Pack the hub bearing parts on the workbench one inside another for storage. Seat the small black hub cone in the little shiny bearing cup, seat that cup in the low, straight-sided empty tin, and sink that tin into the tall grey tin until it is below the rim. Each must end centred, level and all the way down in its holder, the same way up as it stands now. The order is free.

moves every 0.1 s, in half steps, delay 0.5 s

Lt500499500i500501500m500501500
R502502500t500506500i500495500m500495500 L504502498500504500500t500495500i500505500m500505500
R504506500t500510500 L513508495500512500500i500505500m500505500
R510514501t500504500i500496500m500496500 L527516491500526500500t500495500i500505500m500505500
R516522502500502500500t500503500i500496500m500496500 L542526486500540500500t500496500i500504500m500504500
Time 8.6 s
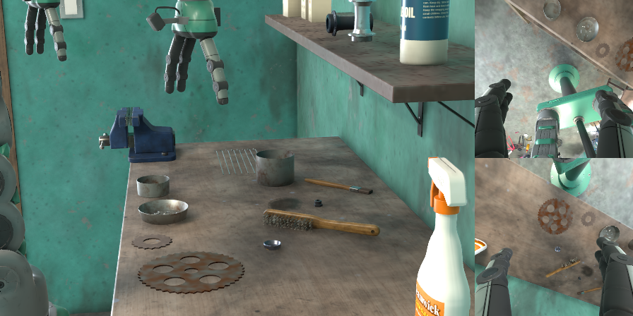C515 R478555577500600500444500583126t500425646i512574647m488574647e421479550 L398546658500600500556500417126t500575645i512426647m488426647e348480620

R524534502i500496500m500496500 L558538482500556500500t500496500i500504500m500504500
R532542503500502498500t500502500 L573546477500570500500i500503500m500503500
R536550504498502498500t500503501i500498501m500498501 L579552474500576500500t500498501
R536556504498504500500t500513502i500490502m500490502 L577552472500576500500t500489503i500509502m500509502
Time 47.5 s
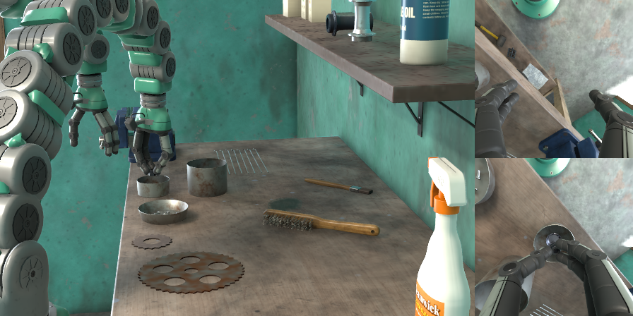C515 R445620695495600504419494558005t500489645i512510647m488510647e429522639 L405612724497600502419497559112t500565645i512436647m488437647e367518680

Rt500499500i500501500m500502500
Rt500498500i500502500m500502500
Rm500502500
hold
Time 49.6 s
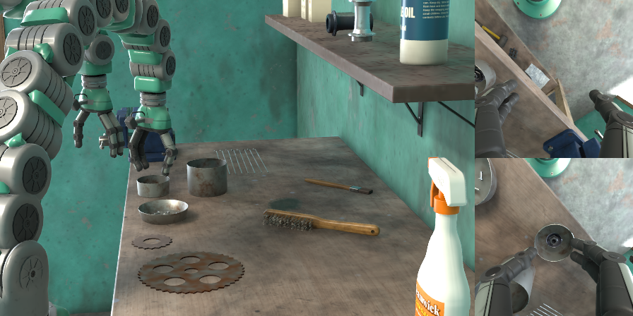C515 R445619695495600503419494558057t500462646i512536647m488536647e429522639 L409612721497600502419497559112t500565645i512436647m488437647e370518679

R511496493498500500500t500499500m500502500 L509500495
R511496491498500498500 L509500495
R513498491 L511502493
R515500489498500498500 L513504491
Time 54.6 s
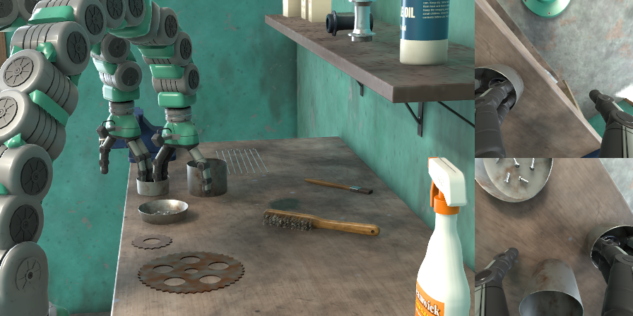C515 R463626682503600498419504558114t500435645i512566646m488566646e437523635 L426626709497600502419497558114t500565645i512434646m488434646e384525673

R504498500i500493502 L498498502m500509502
R504492500m500492502 L498492502i500507501
R504482500 L498484502m500509502
R504466500i500492502 L498468502i500507501m500509502
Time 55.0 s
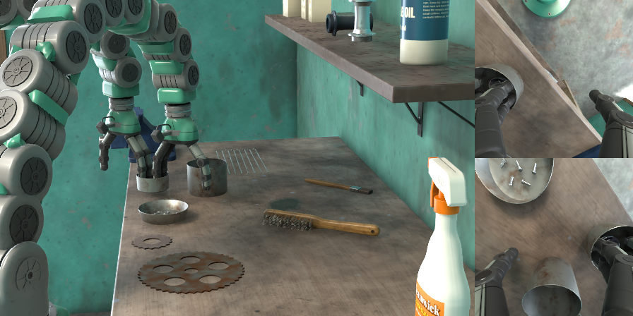C515 R463624682503600498419504558114t500435645i512566646m488566646e437522634 L426624709497600502419497558114t500565645i512434646m488434646e384524673

R508452501m500491502 L500452502i500507501m500510501
R516442500 L510440503
R526438499i500492501 L521436506
R538448502m500491502 L530450505i500507501m500509502
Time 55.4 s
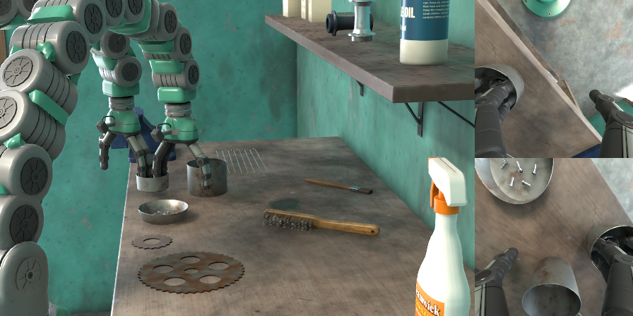C515 R463623682503600498419503558114t500435645i512566646m488566646e437522634 L426623709498600502419497558113t500565645i512435647m488434646e384524672

R546464501 L540466506
R544482500m500491502 L534482505500500502500
R538492500 L529492507i500507502
R540496500 L532496505
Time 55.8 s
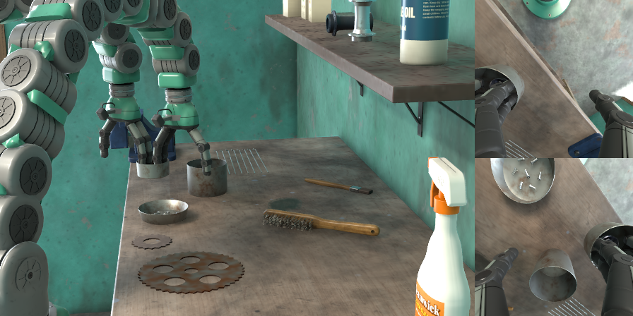C515 R464614682503600498419503558113t500435645i512565647m488565646e437518632 L428614708498600502419497558112t500565645i512436646m488436646e383520671

R550498501m500490502 L542498506
R562502502 L556500508
R570502503 L561502508
R568500503 L559500508
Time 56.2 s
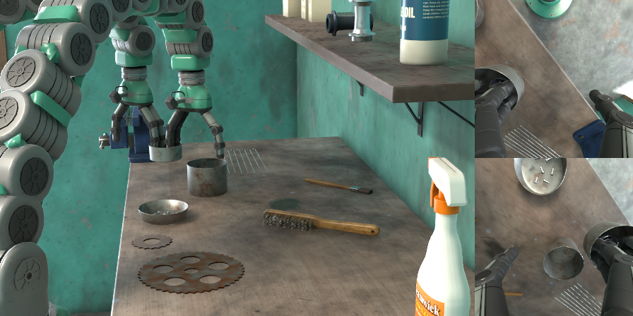C515 R472606683502600498419503558112t500435645i512564646m488565647e442516631 L435606709497600502419497559112t500565645i512436646m488436646e390520669

R560504500 L549502509i500508502m500509502e552554501
R544504500 L533502507e534540501
R528502499 L520502504e518522504
R514500497 Lm500510502
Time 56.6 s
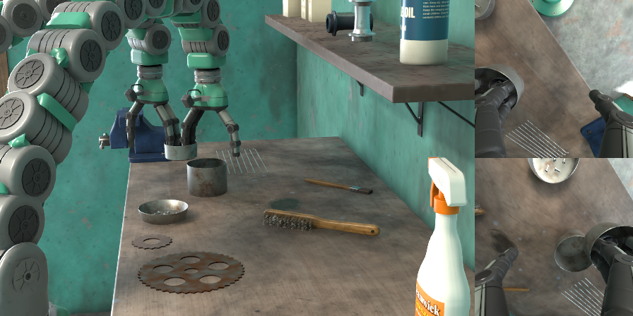C515 R481606683502600498419503558112t500435645i512564646m488564647e449519632 L445606710497600502419497559112t500565645i512436647m488435646e399526669

Ri500493502
R506498499 Li500508501
Rm500490501
hold
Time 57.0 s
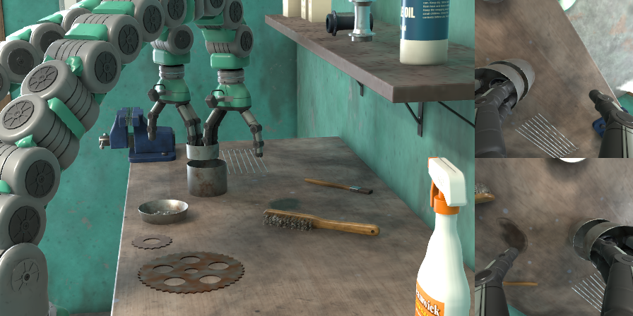C515 R493606684502600498419503558112t500435645i512564646m488564647e457524634 L456606710497600502419497559112t500565645i512435647m488435647e410537670

R504502498 L495500506
R504508498 L497508506
R504518498 L497518506
R504536498 L495536506
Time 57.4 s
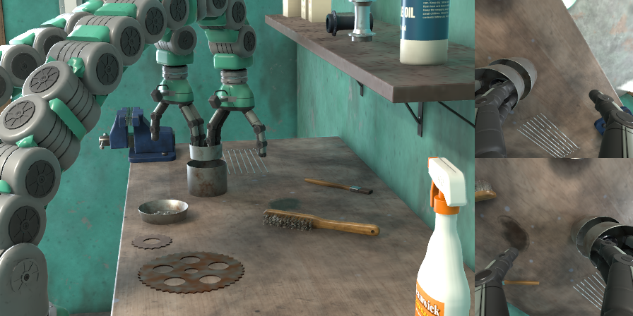C515 R494606684502600498419503558112t500435645i512564647m488564647e458525634 L458606710497600502419496559112t500565645i512436647m488436647e411538670

R504550498m500491502 L496550504
R504556498i500494501 L496556504
R504552498 L496554504m500509501
R504546498 L494548503
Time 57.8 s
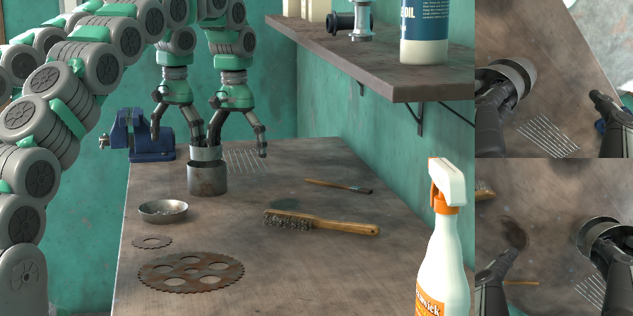C515 R494607684502600498419503558112t500435645i512564647m488564646e458525634 L458607710497600502419497559112t500565645i512436646m488436647e411538670

R502538498 L498536504
R502526498 L496524504
R502516500 L496516502
R498506504i500495501 L502508498
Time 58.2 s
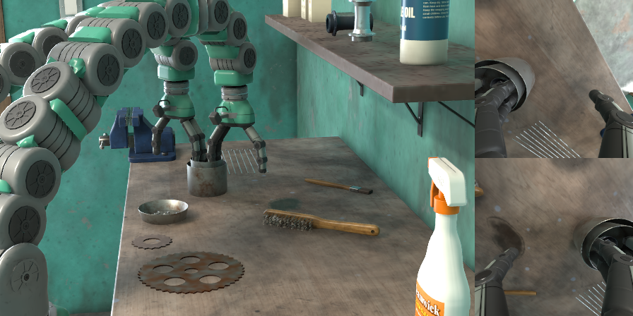C515 R494617684502600498419503558111t500435645i512563647m488563646e459529636 L458617710497600502419496559111t500565645i512437647m488436647e411540670

R493502507m500492502 L508502497
R493500507 L506500497i500504501m500505501
Ri500499500m500496501 L504500498i500501501
Ri500503499m500499500 Li500499501m500500501
